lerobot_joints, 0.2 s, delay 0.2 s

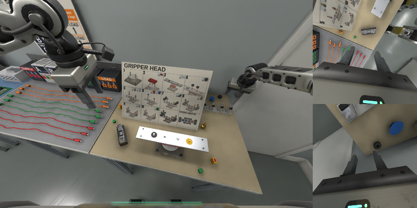R joints 86 49 -114 56 -90 50 -143, 589 -465 915, 31 -15 -94, 43 90 0, 47. L joints 94 55 -77 121 -80 102 -21, 361 201 1115, 0 0 -100, -100 -1 0, 59. Torso joints 488. Base. Head 0 49. Camera 118 0 1358, 66 0 -75, 0 -100 0
{"right_j1.pos": 86.2, "right_j2.pos": 49.2, "right_j3.pos": -113.7, "right_j4.pos": 55.9, "right_j5.pos": -89.7, "right_j6.pos": 49.9, "right_j7.pos": -142.8, "right_grip.pos": 42, "left_j1.pos": 93.9, "left_j2.pos": 54.6, "left_j3.pos": -77.3, "left_j4.pos": 121.4, "left_j5.pos": -79.9, "left_j6.pos": 102.2, "left_j7.pos": -21.4, "left_grip.pos": 54, "t1.pos": 488.1, "forward.pos": 0.0, "left.pos": 0.0, "turn_left.pos": 0.0, "pan.pos": 0.0, "tilt.pos": 48.8}

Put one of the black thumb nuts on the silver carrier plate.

{"right_j1.pos": 86.1, "right_j2.pos": 49.3, "right_j3.pos": -113.8, "right_j4.pos": 56.0, "right_j5.pos": -89.8, "right_j6.pos": 49.7, "right_j7.pos": -142.8, "right_grip.pos": 42, "left_j1.pos": 93.7, "left_j2.pos": 54.6, "left_j3.pos": -77.4, "left_j4.pos": 121.5, "left_j5.pos": -80.1, "left_j6.pos": 102.1, "left_j7.pos": -21.4, "left_grip.pos": 54, "t1.pos": 488.1, "forward.pos": 0.0, "left.pos": 0.0, "turn_left.pos": 3.8, "pan.pos": 0.0, "tilt.pos": 48.7}
